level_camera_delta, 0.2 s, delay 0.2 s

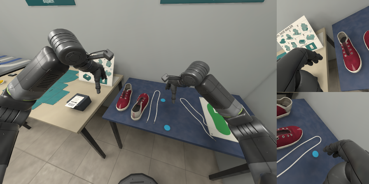R 189 367 404, 0 100 -1, -5 1 100, 96, tips 15 -12 123, 21 106 124, 4 106 125, -13 107 122, -28 104 102. L -183 272 376, 0 100 -1, 5 -1 -100, 96, tips 15 12 123, 21 -106 124, 4 -106 125, -13 -107 122, -28 -104 102. Base. Head -3 38. Camera 614, 0 66 76, 100 0 0

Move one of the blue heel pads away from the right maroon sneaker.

R502498496500500500500 L502497496500500500500 B530510458
